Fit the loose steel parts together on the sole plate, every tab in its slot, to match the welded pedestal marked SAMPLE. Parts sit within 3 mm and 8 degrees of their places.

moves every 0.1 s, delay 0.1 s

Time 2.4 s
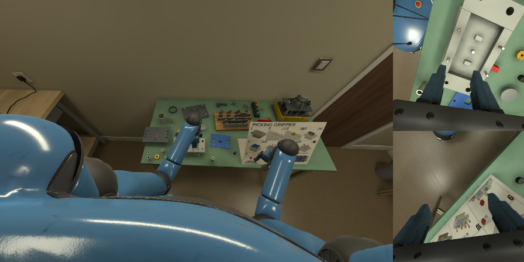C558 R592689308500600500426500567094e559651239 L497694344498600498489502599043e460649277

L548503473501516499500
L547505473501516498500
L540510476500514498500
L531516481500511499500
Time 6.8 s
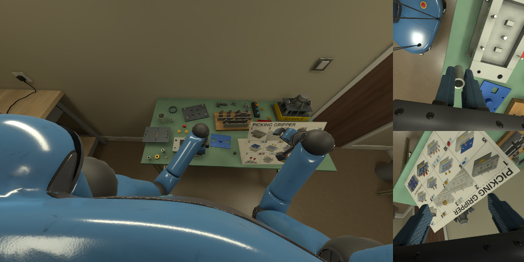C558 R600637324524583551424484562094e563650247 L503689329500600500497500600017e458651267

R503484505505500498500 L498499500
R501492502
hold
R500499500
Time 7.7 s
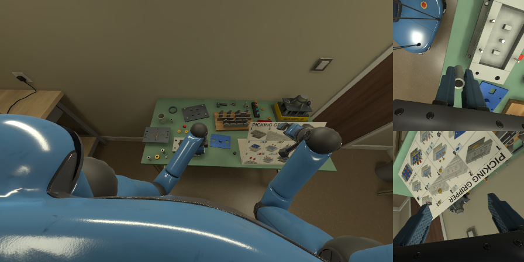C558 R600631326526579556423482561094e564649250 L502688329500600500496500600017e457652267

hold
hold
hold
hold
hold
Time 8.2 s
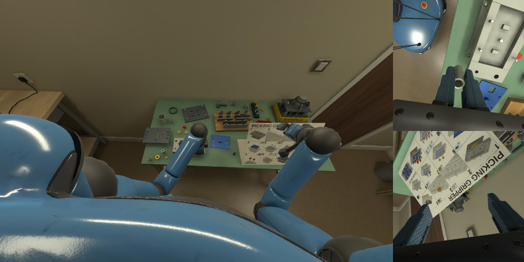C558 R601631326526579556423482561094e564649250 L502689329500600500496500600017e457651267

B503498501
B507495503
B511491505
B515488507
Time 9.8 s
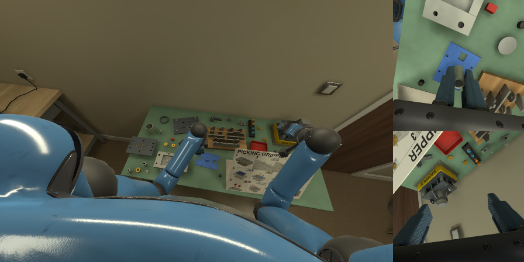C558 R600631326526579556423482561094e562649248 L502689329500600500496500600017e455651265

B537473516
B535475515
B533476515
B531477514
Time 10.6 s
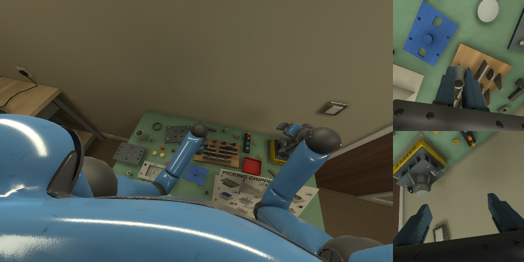C558 R600631326526579556423482561094e564649249 L502689329500600500496500600017e456651266

B513491506
B509494504
hold
hold
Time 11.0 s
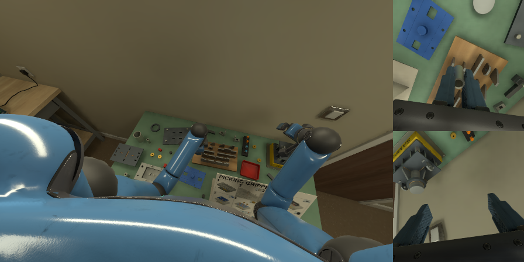C558 R600631326526579556423482561094e564649250 L501689329500600500496500600017e456651266

hold
hold
hold
hold
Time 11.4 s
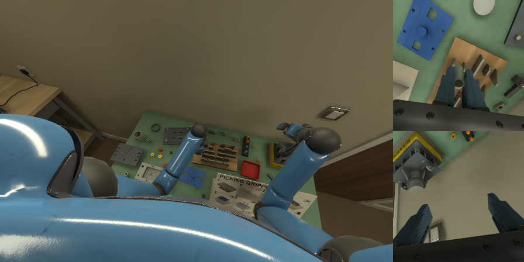C558 R601631326526579556423482561094e565649251 L502689330500600500496500600017e457651267

hold
R500500500
hold
hold
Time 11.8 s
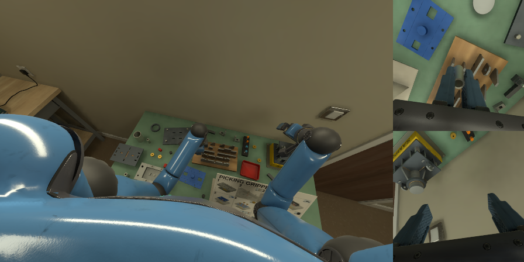C558 R600631326526579556423482561094e564649250 L502689329500600500496500600017e457651266

L492501504500497500500
L484503509500494500500
L475505515501491500500
L466508521501487500500
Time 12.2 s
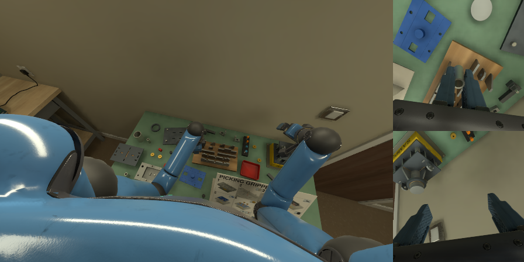C558 R600631326526579556423482561094e564649250 L495690333501600500488500599017e455651267

L460510525501485500500
L457510526501484500500
L455510527501484500500
L455511527500484501500
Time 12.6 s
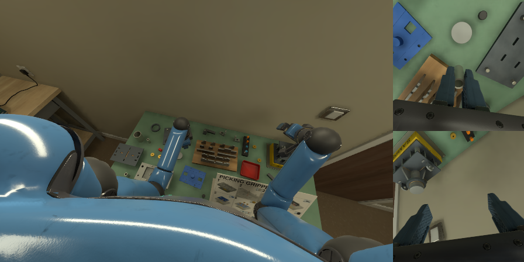C558 R601631326526579556423482561094e564649250 L479694343501600501467500594017e454651268

L455512527500484501500
L456511528500485501500
L457510527500486501500
L458509526500487501500
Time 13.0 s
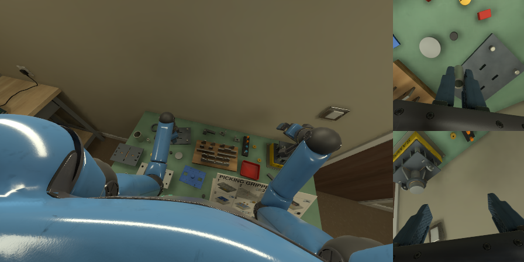C558 R601631326526579556423482561094e564649250 L460699355501600500446500584017e452650275

L464508522500490501500
L472508517500492500500
L483513510
L493518504500498501500
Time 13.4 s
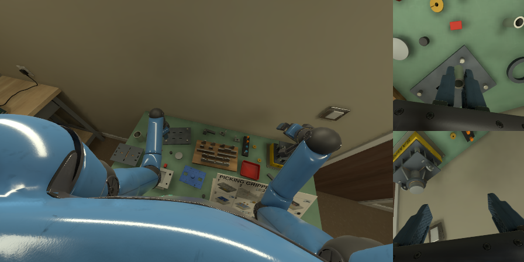C558 R601631326526579556423482561094e565649250 L445705364501600500435501576017e449648284

L499517501
L501513500
L501508500
hold
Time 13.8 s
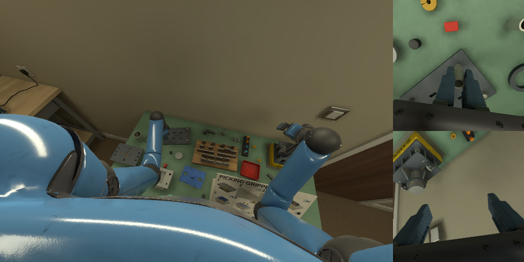C558 R601631326526579556423482561094e564649250 L445711364500600500434500575017e448648285

hold
hold
L500503500
L500507501
L500508501
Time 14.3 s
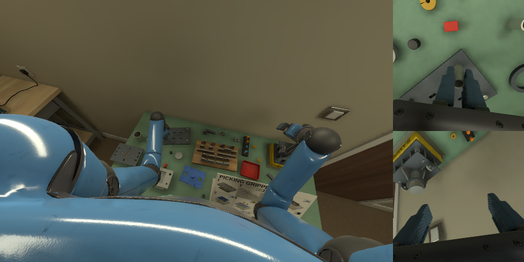C558 R601631326526579556423482561094e564649250 L445712364500600500434500575017e448647285

L500508500
L500509499
L500508499
hold
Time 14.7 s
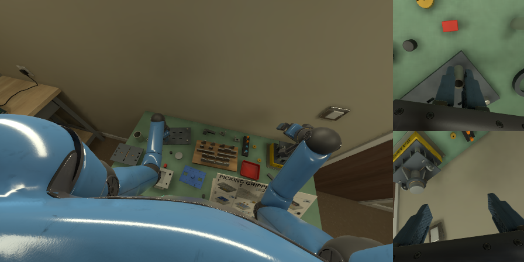C558 R601631326526579556423482561094e564649250 L445716364500600500434500575017e448647285

L500501500
hold
hold
L500501500500500500511
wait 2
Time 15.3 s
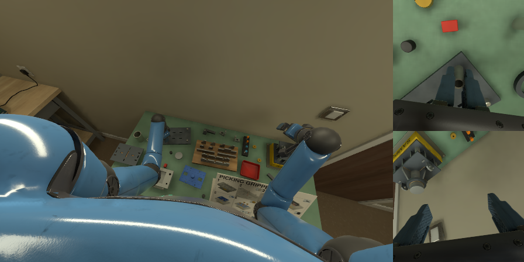C558 R601631326526579556423482561094e564649250 L445717365500600500434500575017e448647286

hold
hold
hold
hold
hold
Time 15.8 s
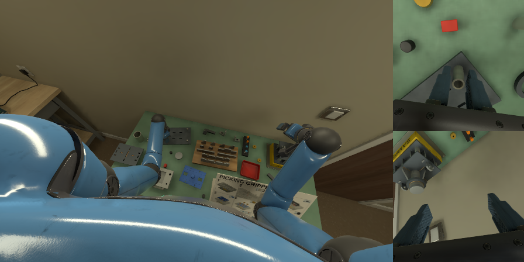C558 R601631326526579556423482561094e564649250 L445717365500600500434500575028e448647285

L500491499
L500483500500500500514
L499481500
L496482499
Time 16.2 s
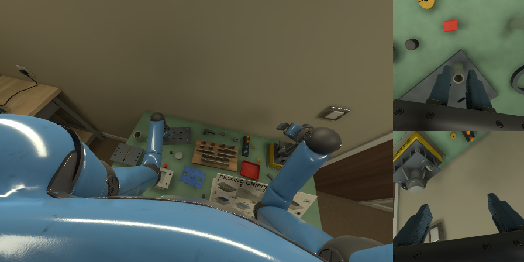C558 R601631326526579556423482561094e564649250 L445712365500600500434500575028e449648285

L486486498500497499500
L475491498499494499500
L464492500499492500500
L456492502499491500500
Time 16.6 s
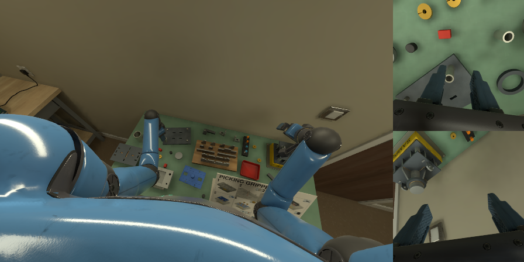C558 R600631326526579556423482561094e564649250 L434706364501600499428501570042e445647285

L456494502500491500500
L460496501500492501500
L469498499500493501500
L478500497501495500500
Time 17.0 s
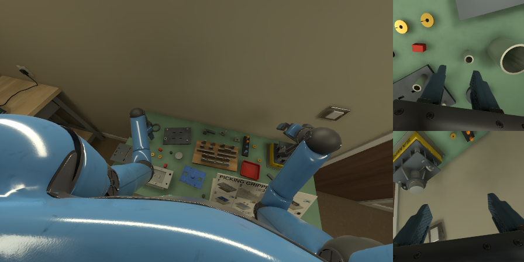C558 R601631326526579556423482561094e565649250 L417705364501600499420501560042e440646288

L488503498
L496506499500499501500
L499505500
L500502500
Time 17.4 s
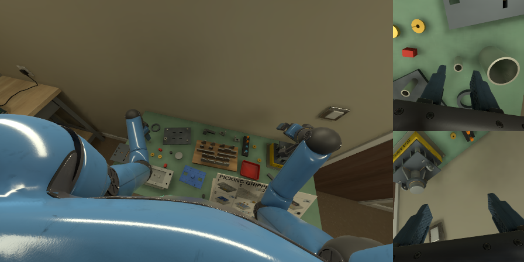C558 R601631326526579556423482561094e564649250 L414706364500600500419500558042e439646288

hold
hold
L500507500
L501515500
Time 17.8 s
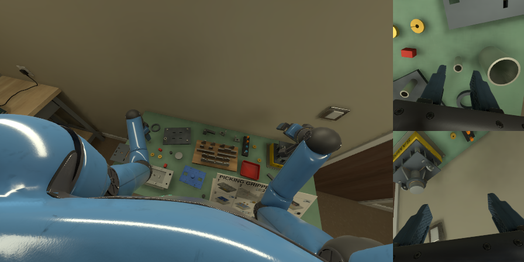C558 R601631326526579556423482561094e564649250 L414708364500600500419500558042e439646288

L501521499
L500524500
L500520500
L500513499
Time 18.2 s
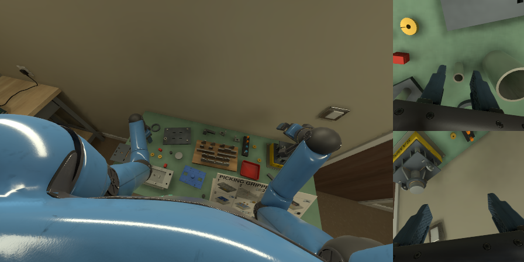C558 R601631326526579556423482561094e564649250 L414716364500600500419500558042e439645289

L500507499
hold
hold
L500499500500500500467
hold
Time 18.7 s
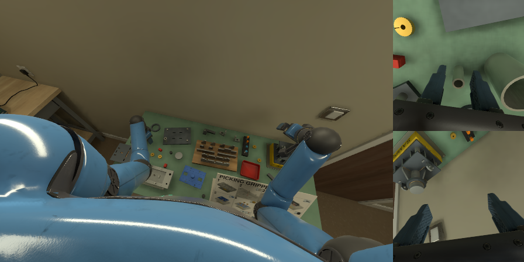C558 R601631326526579556423482561094e564649250 L414719364500600500419500558042e439645290

L500500500
hold
hold
hold
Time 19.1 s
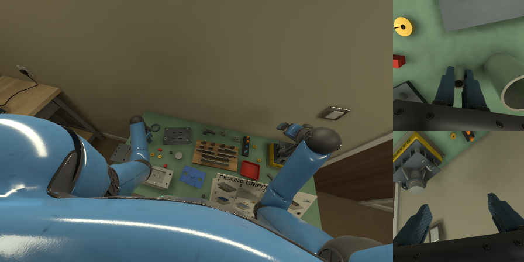C558 R601631326526579556423482561094e564649250 L414719364500600500419500558017e439645290

hold
hold
L500490500
L500480500
L500473500
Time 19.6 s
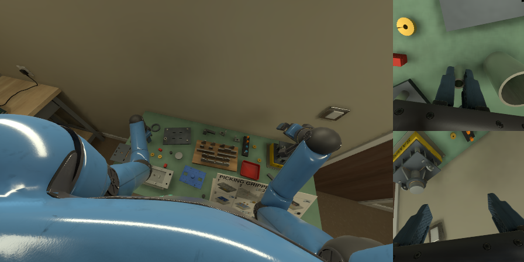C558 R601631326526579556423482561094e564649250 L414716364500600500419500558017e439645289

L501470499
L506474500500501500500
L514481501500503500500
L528486503499507499500
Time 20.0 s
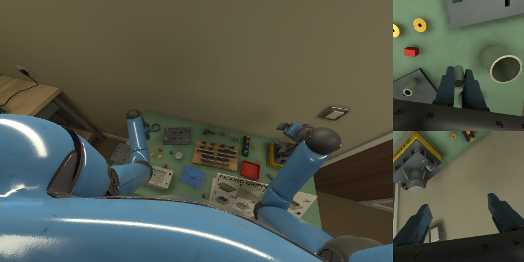C558 R601631326526579556423482561094e564649250 L416705364500600500419500559017e440646288

L541489504499510499500
L549491504499512500500
L553493504499513500500
L555496505500514500500
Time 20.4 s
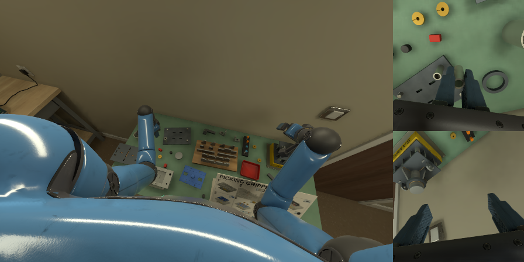C558 R601631326526579556423482561094e564649250 L435700365500600499430501571017e445647287

L555498505501514499500
L554501503501513499500
L554504502501513499500
L553505500501513499500
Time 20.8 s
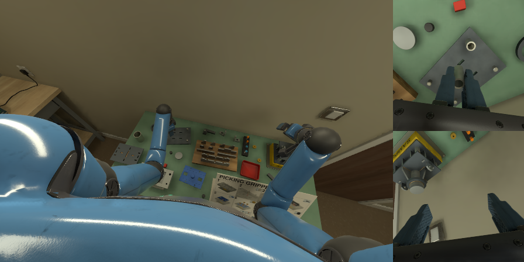C558 R601631326526579556423482561094e564649250 L459700367500600500446500584017e451647288

L549506498501512499500
L541506496500510500500
L531506495500507500500
L519511496500504499500
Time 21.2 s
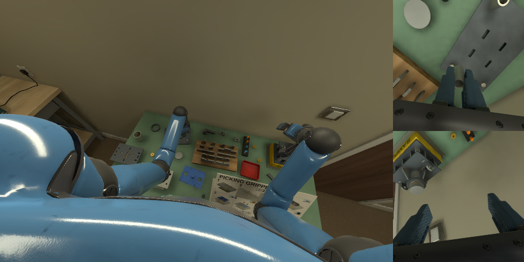C558 R600631326526579556423482561094e564649250 L480703366500600500462500592017e458646289

L508517498500502499500
L502518500
L500515500
L500508500
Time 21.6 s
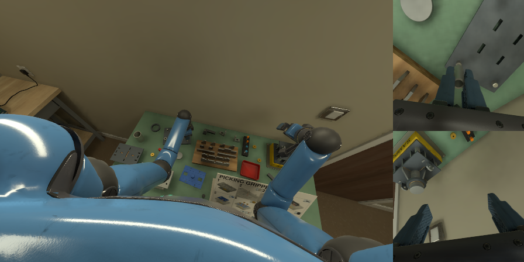C558 R601631326526579556423482561094e564649250 L482711365500600500464500593017e459646289

hold
hold
hold
hold
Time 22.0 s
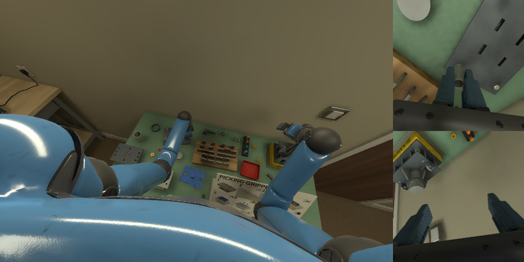C558 R601631326526579556423482561094e564649250 L482711365500600500463500593017e459646289

L499503500
L499507500
L500509499
L500509499
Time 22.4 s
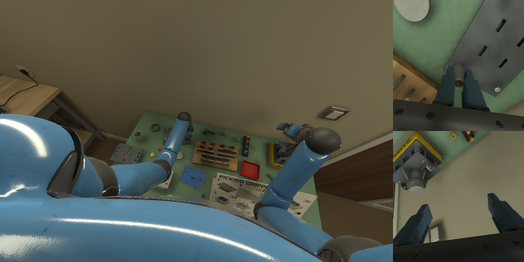C558 R601631326526579556423482561094e564649250 L482713365500600500464500593017e459646289

L500508500
L500507500
hold
hold
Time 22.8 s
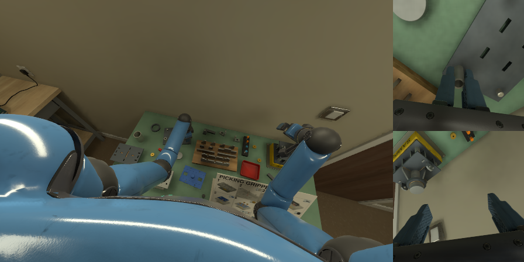C558 R601631326526579556423482561094e564649250 L482717365500600500463500593017e459645289

L500501499500501500511
hold
hold
hold
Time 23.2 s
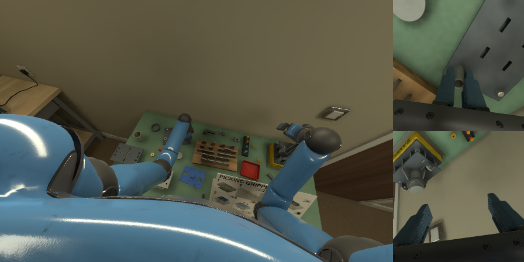C558 R601631326526579556423482561094e564649250 L482717365500600500464500593017e459645289

hold
hold
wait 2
L500490500
L499480500500499500514
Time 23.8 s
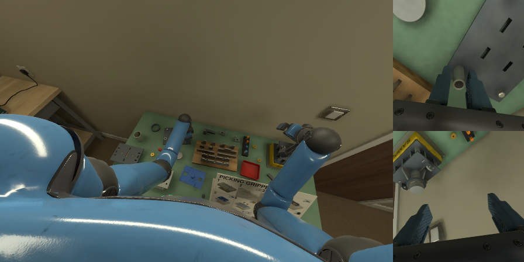C558 R601631326526579556423482561094e564649250 L482717365500600500464500593028e459645289

L495476498500497500500
L489477496499495500500
L477482491498489501500
L464488487498482501500
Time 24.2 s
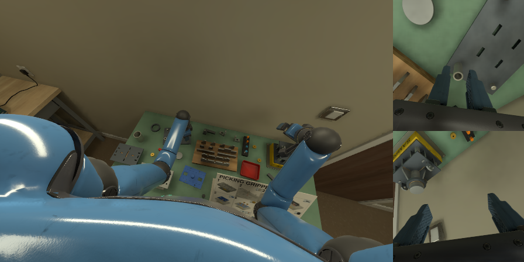C558 R601631326526579556423482561094e564649250 L480708364500600500460500592036e458646287

L456493484498477501500
L453496483498475501500
L453499483498475501500
L453499483499474501500
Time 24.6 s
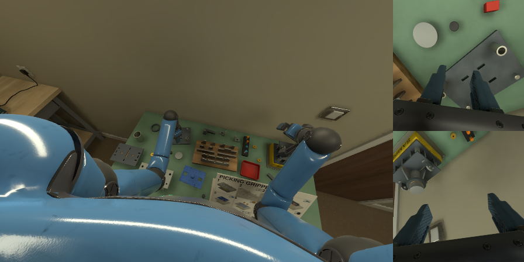C558 R601631326526579556423482561094e564649250 L459704357500600497430502571042e451649279

L455499482499474501500
L456500482499473501500
L456500481499473501500
L456500480499473501500
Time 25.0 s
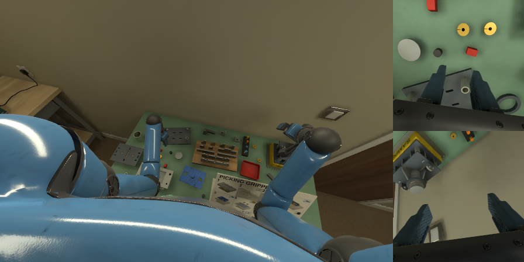C558 R601631326526579556423482561094e564649250 L439703349501600496407502537042e448651272

L457500478499473501500
L458500478500472501500
L460500477500472501500
L461500476500472501500
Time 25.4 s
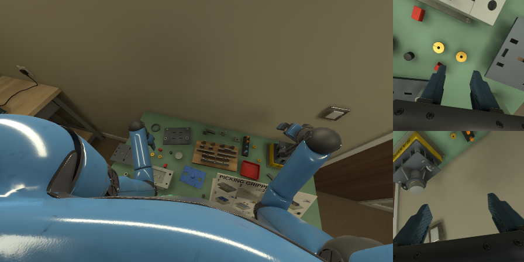C558 R601631326526579556423482561094e564649250 L423703341502600496400502501042e446651268

L461500475500472502500
L461500474499472502500
L462500473499472501500
L463499472500471501500
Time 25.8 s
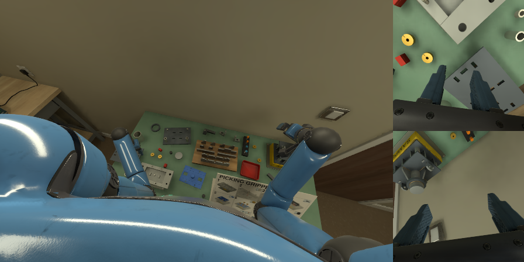C558 R601631326526579556423482561094e564649250 L405703330503600496409501459042e445652264

L463499471500471502500
L464499470500472502500
L465499470500472502500
L466499469500472502500
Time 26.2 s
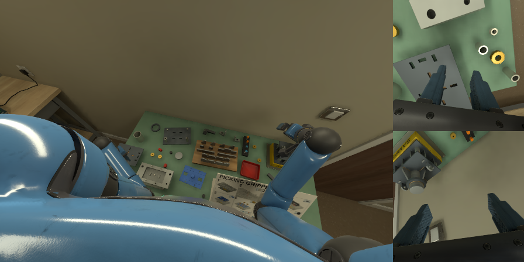C558 R601631326526579556423482561094e564649250 L389703317503600498435500424042e444652262

L466499469501473502500
L468499469501474502500
L472500473500478501500
L478503478500483501500
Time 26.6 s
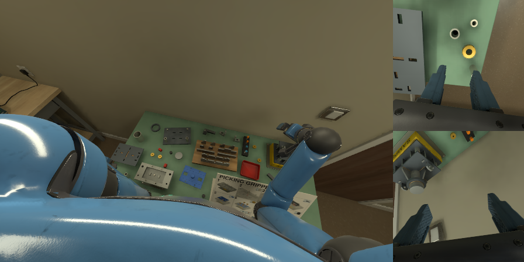C558 R601631326526579556423482561094e564649250 L375703303501600500472501404042e442652262

L487507487500489501500
L494510495
L498507499499499501500
hold
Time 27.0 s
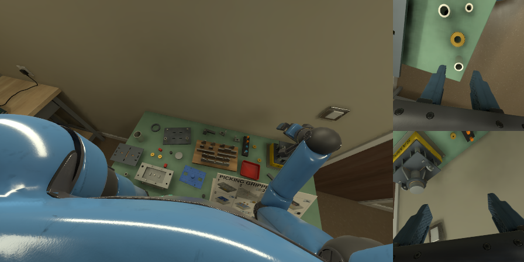C558 R601631326526579556423482561094e564649250 L368706297500600500490500401042e440651262

hold
hold
L500507500
L500515500
